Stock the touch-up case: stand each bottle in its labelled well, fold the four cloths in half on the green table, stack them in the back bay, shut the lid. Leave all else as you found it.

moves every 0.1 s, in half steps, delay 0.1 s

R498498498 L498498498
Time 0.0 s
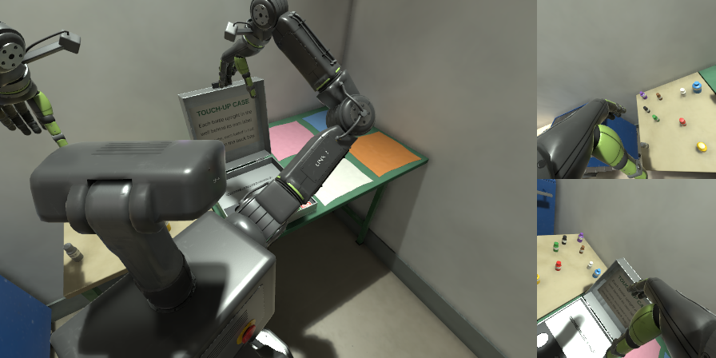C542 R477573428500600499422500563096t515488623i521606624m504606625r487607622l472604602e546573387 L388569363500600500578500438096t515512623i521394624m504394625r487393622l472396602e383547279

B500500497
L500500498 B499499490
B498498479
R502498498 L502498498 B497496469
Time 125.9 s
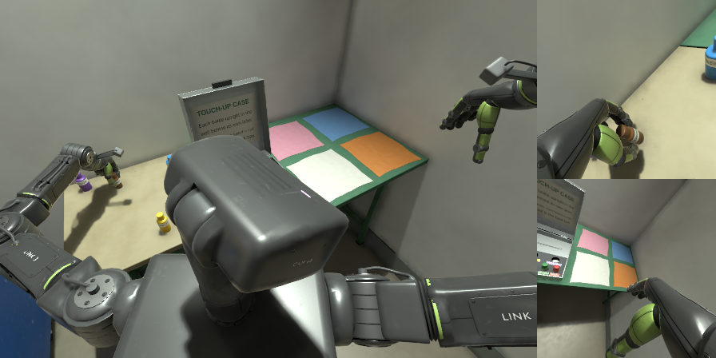C542 R599573364500600500501500600096t515488623i521606624m504606625r487607622l472604602e610574284 L351663430500600500532500405030t515477624i524432626m506431625r490460566l478461560e360613331

Lt500496500i500506500m500505500
Lt500496500i500506500m500505500
Lt500499500i500502499m500505500
Lt500501500i500501499m500505500
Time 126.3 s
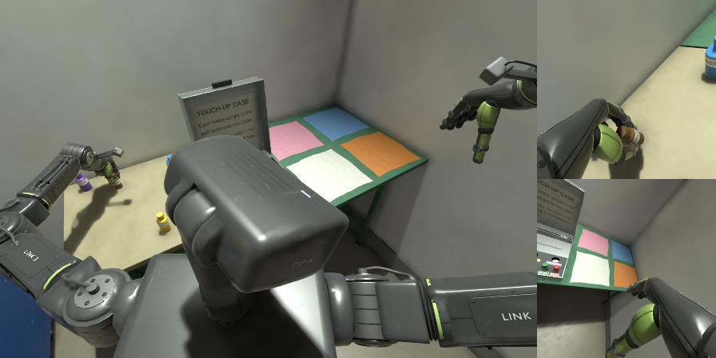C542 R599573364500600500501500600096t515488623i521606624m504606625r487607622l472604602e610574284 L351663430500600500532500405021t515474625i524437626m506438625r490460566l478461560e360613331

Lm500505500
Lt500498500m500501500
Lt500492498i499503499m500501499l501500499
Lt501486497i499505499m500503498r500500497l501500497
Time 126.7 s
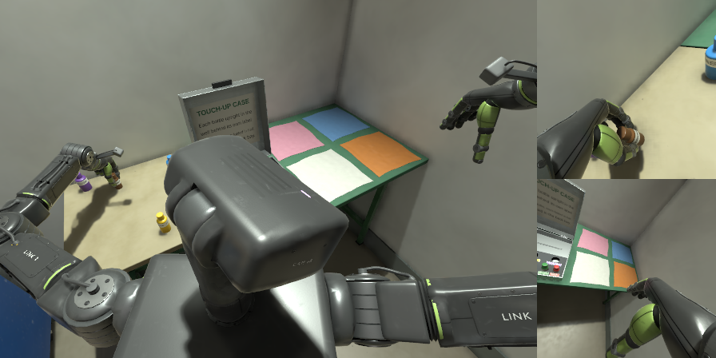C542 R599573364500600500501500600096t515488623i521606624m504606625r487607622l472604602e610574284 L351663430500600500532500405021t515475625i524438625m506441626r490460566l478461560e360613331

Lt501485496i499507498m500505497
Lt501490498i499506499r500500497
Li499506498r500500497l501500498
Ll501500498
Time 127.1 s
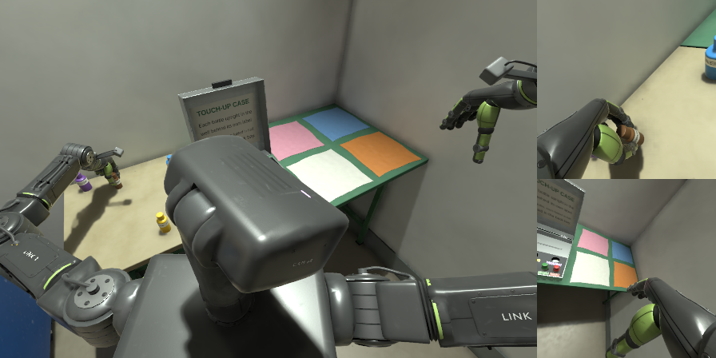C542 R599573364500600500501500600096t515488623i521606624m504606625r487607622l472604602e610574284 L351663430500600500532500405019t515473624i524438626m507440625r490460563l479461557e360613331

Lm499504498r500500497l500500498
Lr500500497l500500498
hold
Lm500504499r500499497l500499498
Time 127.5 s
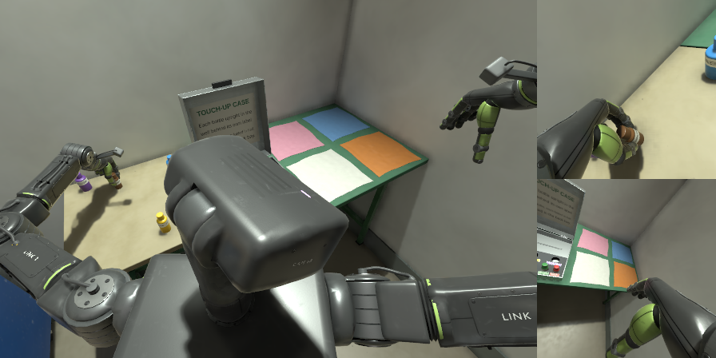C542 R599573364500600500501500600096t515488623i521606624m504606625r487607622l472604602e610574284 L351663430500600500532500405019t515473624i524438625m506441625r490460559l479460554e360613331

hold
hold
L500486500r499499499l500499498e500490498
L500470500e500486498
L502454498e498484498
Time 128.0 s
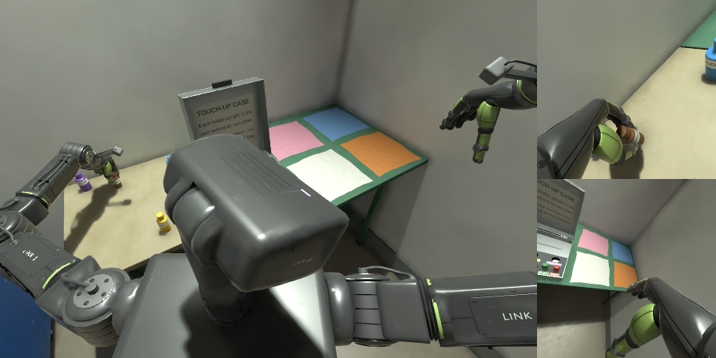C542 R598573364500600500501500600096t515488623i521606624m504606625r487607622l472604602e610574284 L351661430500600500532500405019t515473624i524438625m506441625r490459557l478459552e360612331

L502446498r500498499l500499499
L500442498
L502442500
L506444498
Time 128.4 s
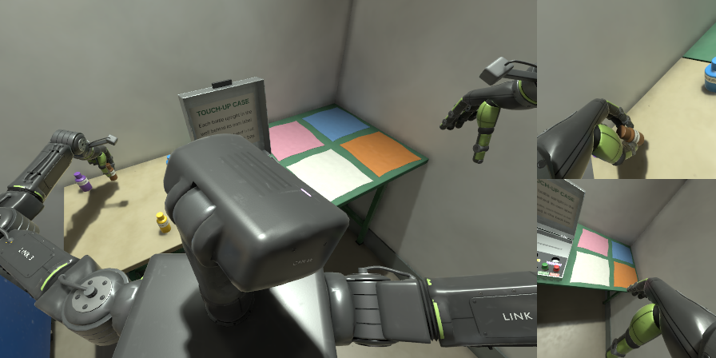C542 R599573364500600500501500600096t515488623i521606624m504606625r487607622l472604602e610574284 L351649429500600500532500405019t515473624i524438625m506441625r490457556l478458551e360609331

L514446495
L531456486500504500500
L548468478500506500500
L564482473502506500500
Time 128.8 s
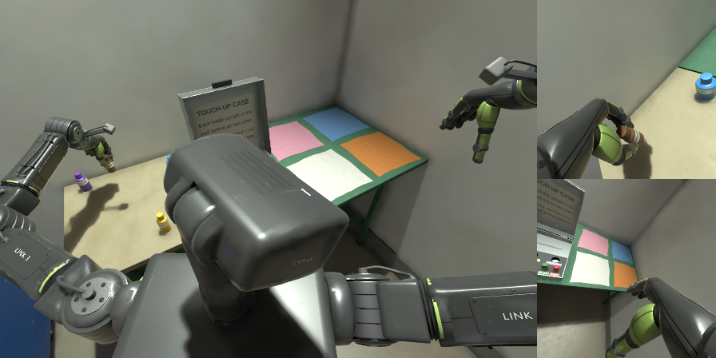C542 R599573364500600499501501600096t515488623i521606624m504606625r487607622l472604602e610574284 L356639427500600500530500405019t515473624i524438625m506441625r490457556l478458551e360606331

L576494468502506500500t500489497m500504498
L580500466500508498500t500487497i499506498m500505498
L580498466500508498500t501486496i499507498e495494486
L582498466500508500500t501486496m500506497e495492486
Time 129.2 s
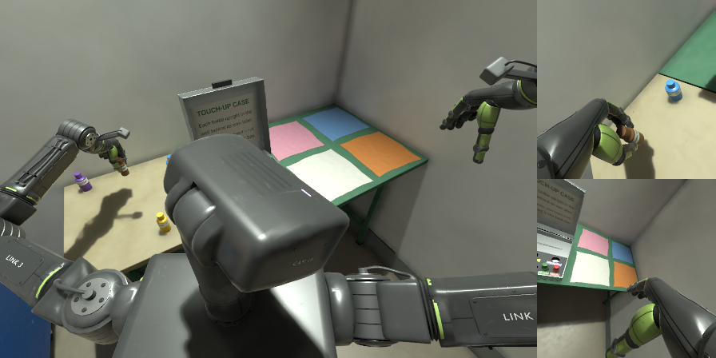C542 R599573364500600499501501600096t515488623i521606624m504606625r487607622l472604602e610574284 L373638421500600501525501403018t515473624i524438625m506441625r490457556l478458551e357606325

L582498466500508498500
L582500468498508498500i499508498
L582500468498508498500
L582500468500508500500
